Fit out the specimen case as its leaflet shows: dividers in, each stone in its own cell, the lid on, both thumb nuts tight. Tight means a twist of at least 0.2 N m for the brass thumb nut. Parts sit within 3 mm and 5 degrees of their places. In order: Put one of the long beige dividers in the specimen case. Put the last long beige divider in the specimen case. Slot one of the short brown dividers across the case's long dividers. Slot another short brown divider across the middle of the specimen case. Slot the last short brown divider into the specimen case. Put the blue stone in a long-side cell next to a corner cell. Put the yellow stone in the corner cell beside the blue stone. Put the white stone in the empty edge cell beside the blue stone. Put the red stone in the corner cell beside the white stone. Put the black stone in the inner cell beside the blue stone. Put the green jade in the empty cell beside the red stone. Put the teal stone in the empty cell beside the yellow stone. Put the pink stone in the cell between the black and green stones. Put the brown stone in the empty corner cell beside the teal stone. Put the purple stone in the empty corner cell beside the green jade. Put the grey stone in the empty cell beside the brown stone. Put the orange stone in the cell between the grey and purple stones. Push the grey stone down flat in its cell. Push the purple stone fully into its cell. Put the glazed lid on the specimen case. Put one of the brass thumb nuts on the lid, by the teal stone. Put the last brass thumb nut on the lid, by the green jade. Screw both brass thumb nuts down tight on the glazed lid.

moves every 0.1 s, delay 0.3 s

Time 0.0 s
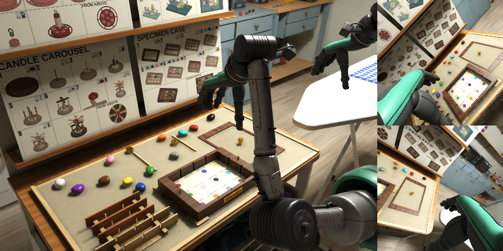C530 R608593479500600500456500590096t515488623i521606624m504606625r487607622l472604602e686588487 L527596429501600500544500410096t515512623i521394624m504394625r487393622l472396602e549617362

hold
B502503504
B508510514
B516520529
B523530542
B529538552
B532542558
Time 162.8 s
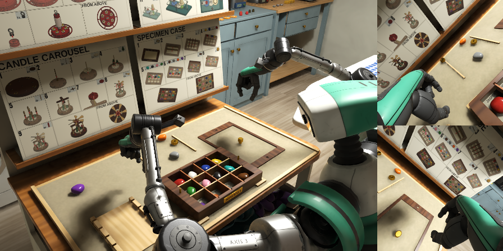C530 R560633533500600500428500570019t515523624i515571625m506543574r491540566l479539559e657617524 L463653453502600502553500415022t515479624i515428625m506457574r490460566l479461560e500626354

L443499493501488501500e495494523
L444500493501488502500e495495526
L448509494501489502500e494498528
L455517496500490501500
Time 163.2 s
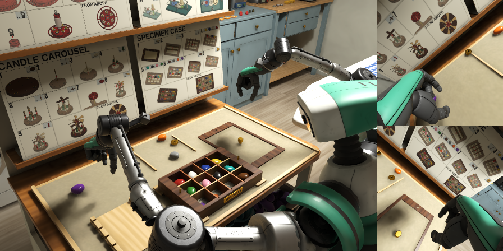C530 R560633533500600500428500570019t515523624i515571625m506543574r491540566l479539559e657617524 L442653451502600501565500424022t515479624i515428625m506457574r490460566l479461560e499625360

L470522498500491501500
L486521500500494502500
L496513500500497502500
hold
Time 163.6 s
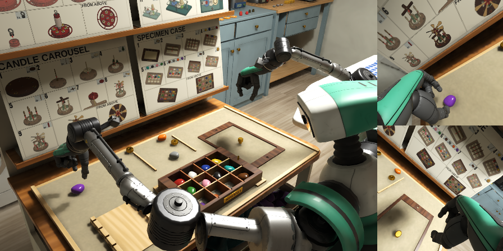C530 R560633533500600500428500570019t515523624i515571625m506543574r491540566l479539559e657617524 L421659449501600502576500435022t515479624i515428625m506457574r490460566l479461560e497625373

hold
hold
L501502501501500500500t500503500i500497500
L501506501501499499500t500504500i500496500
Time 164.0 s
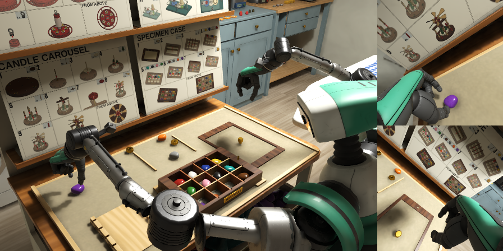C530 R560633533500600500428500570019t515523624i515571625m506543574r491540566l479539559e656617524 L420663448499600502578501438022t515479624i515428625m506457574r490460566l479461560e497627372

L501512501
L501516501
L501518500
L501516500
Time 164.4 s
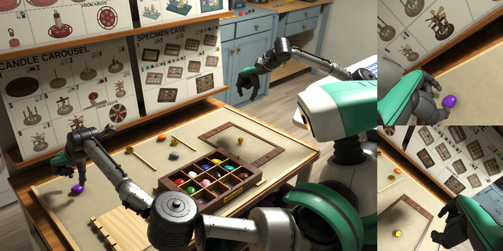C530 R560633533500600500428500570019t515523624i515571625m506543574r491540566l479539559e656617524 L420665449500600502579501438027t515482624i515424626m506457574r490460566l479461560e497628372

L500511500
L500507500
hold
hold
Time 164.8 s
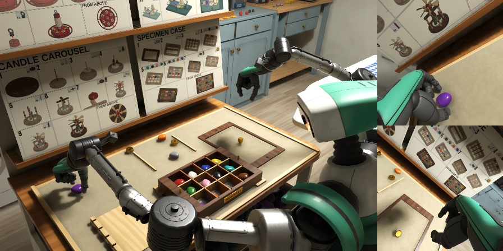C530 R560633533500600500428500570019t515523624i515571625m506543574r491540566l479539559e656617524 L420672449500600502579501438028t515483624i515424626m506457574r490460566l479461560e496630371

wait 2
Lt500496500i500503500
L501500499t500494500i500505500
Li500505500
L500500500t500496500i500505500
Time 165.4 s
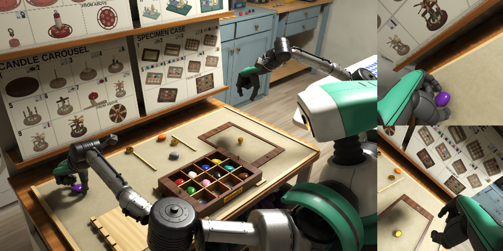C530 R560633533500600500428500570019t515523624i515571625m506543574r491540566l479539559e656617524 L420673449500600502579501438027t515482624i515424626m506457574r490460566l479461560e496630371

Lt500496500i500506500
L500500500i500506500
Lt500496500i500506500
Lt500501500i500502500
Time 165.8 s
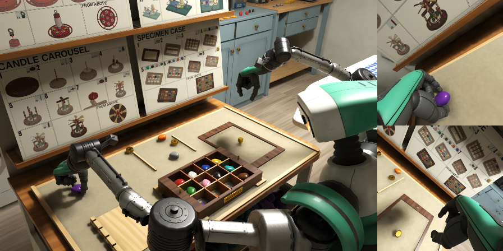C530 R560633533500600500428500570019t515523624i515571625m506543574r491540566l479539559e656617524 L420673449500600502579501438018t515476624i515430626m506457574r490460566l479461560e496631371

L500499500t500496499i500505498r500500499l500500499
L500496500t500492498i501509497m500500497r500500497l500500497
L501487500t501488497i501511497
L502475499500501500500m500500497r500500497l501500497
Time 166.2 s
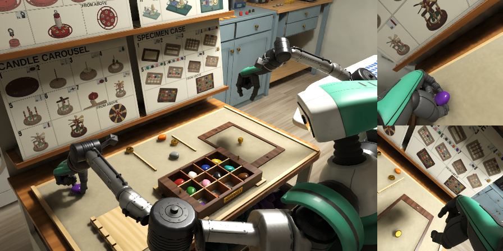C530 R560633533500600500428500570019t515523624i515571625m506543574r491540566l479539559e656617524 L420673449500600502579501438016t515475624i515433626m506457574r490460566l479461560e496631371

L507462498500505500500m500500497r500500497l501499497
L515456498500510500500m500500497r500500497e503486495
L530462496500514500500i502511497m500500497r500500497l500500498e504488482
L544475493500515500500m500500497r500500497l500500498e506494467
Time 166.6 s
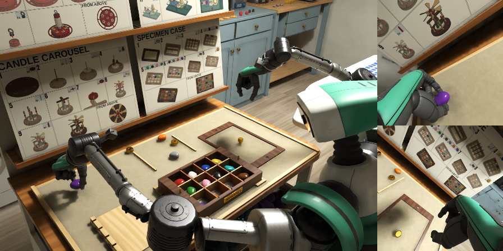C530 R560633533500600500428500570019t515523624i515571625m506543574r491540566l479539559e656617524 L421664449500600502577501436014t515474624i515435625m506456570r490460562l479461556e497628371

L553487491500514500500
L556496491499514499500m500500497r500499497l500499498
L557500493499515499500
L557501493500515499500
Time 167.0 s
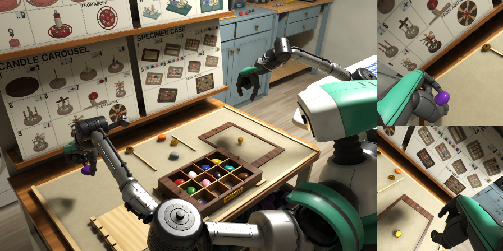C530 R560633533500600500428500570019t515523624i515571625m506543574r491540566l479539559e656617524 L437652446500600502563502422014t515474624i516435625m506456566r491460559l479460553e499625359

L557500492500515499500m500499498r499499499l500499499
L557500491499515498500
L557501492499515499500
L557501493499515499500i501510497r500498499
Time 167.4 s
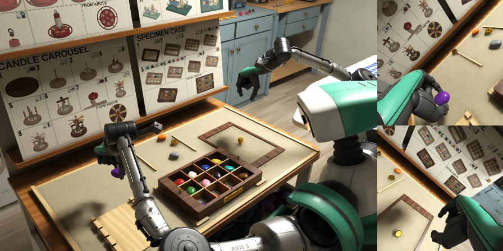C530 R560633533500600500428500570019t515523624i515571625m506543574r491540566l479539559e656617524 L460652442500600502545502411014t515474624i516435625m506456564r490459557l479459552e503629346

L558501492500515499500
L557501492500515498500
L557501492499515498500
L557501493499514499500
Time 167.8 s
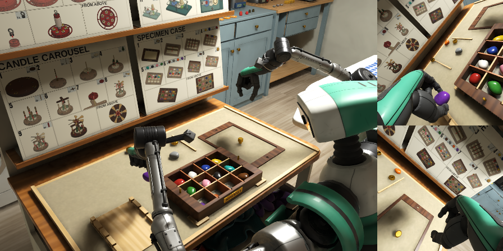C530 R560633533500600500428500570019t515523624i515571625m506543574r491540566l479539559e656617524 L481652439500600501528501404014t515474624i516435625m506455563r490458556l478458551e506632339

L554506493499514499500
L549510493500513499500
L534515495500510499500
L519516498500507499500
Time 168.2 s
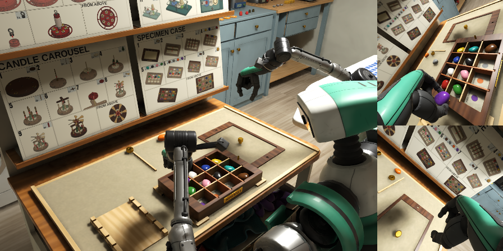C530 R560633533500600500428500570019t515523624i515571625m506543574r491540566l479539559e656617524 L506653435501600501506501400014t515474624i515435625m506455563r490457556l478458551e510635332

L508511500499504498500
L503504500
hold
hold
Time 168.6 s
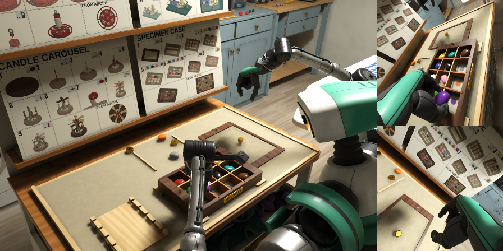C530 R560633533500600500428500570019t515523624i515571625m506543574r491540566l479539559e656617524 L516658433501600500495500400014t515474624i515435625m506455563r490457556l478458551e512636330

L500506500
L500512501
L500515502
L501515501
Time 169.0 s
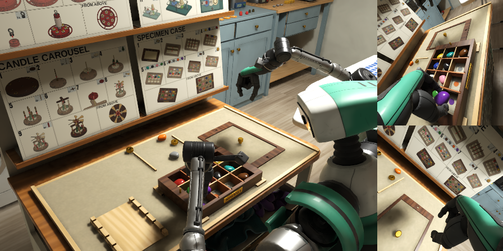C530 R560633533500600500428500570019t515523624i515571625m506543574r491540566l479539559e656617524 L516659433503600500495500400014t515474624i515435625m506455563r490457556l478458551e512636330

L501512500501501501500
L500509499
L500505500500500500500
hold
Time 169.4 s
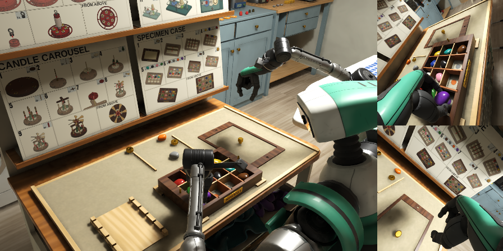C530 R560633533500600500428500570019t515523624i515571625m506543574r491540566l479539559e656617524 L516666434502600500494500400014t515474624i515435625m506455563r490457556l478458551e513638328

hold
hold
Lt501492498i501507498
L500498500t500497500i500503500
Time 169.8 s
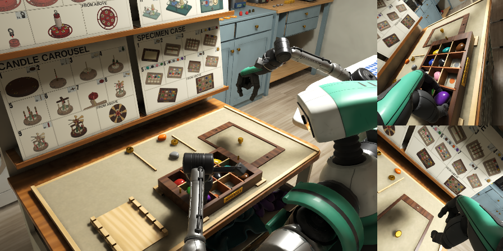C530 R560633533500600500428500570019t515523624i515571625m506543574r491540566l479539559e656617524 L516667434502600500494500400014t515474624i515435625m506455563r490457556l478458551e513638328

Lt500501500i500499500
L500498500t500501500i500499500
L501497500t500502500i500498500
L501494499t500503500i500496500m500500502r500501501l500501501
L500486499i500496500m500501505r500502504
L499478502500501500500m500502507r500501503l500502505
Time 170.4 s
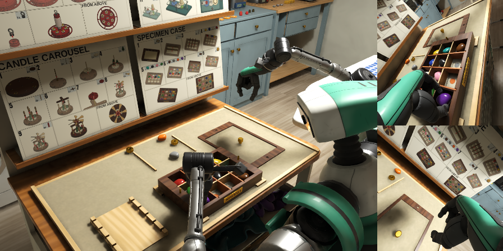C530 R560633533500600500428500570019t515523624i515571625m506543574r491540566l479539559e656617524 L516666434502600500494500400016t515475624i515433625m506455563r490457556l478458551e513638328

L494472515500505500500i500498500m500501507r500501506l501502504
L488472530500509500500m500500506l500501503
L482481543500511500500m500500502r500500502l501501503
L479492550501511500500m500500502r500500502e475484549
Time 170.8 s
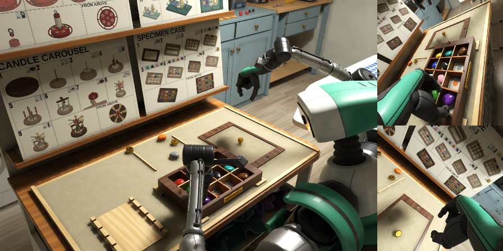C530 R560633533500600500428500570019t515523624i515571625m506543574r491540566l479539559e656617524 L516660434502600500493500400020t515478624i515429625m506457569r490458559l478460554e512637330

L478498552501511500500m500500502r500500502
L478498552501511501500l500500502
L478500552501511500500m500499501r500500502
L478500553501512500500e491495557
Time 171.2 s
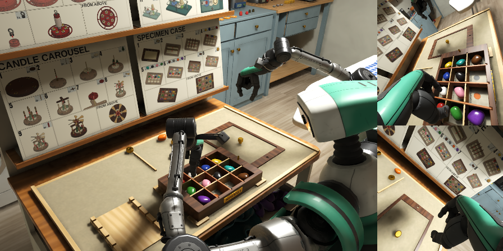C530 R560633533500600500428500570019t515523624i515571625m506543574r491540566l479539559e657617524 L508653455503600500476501403020t515478624i515428625m506457573r490459564l479462558e500629353

L478501552501512501500r500501501l500499501e496495557
L478502551502511501500r500501501e500497560
L480510547502510501500e504501555
L482518541501510501500
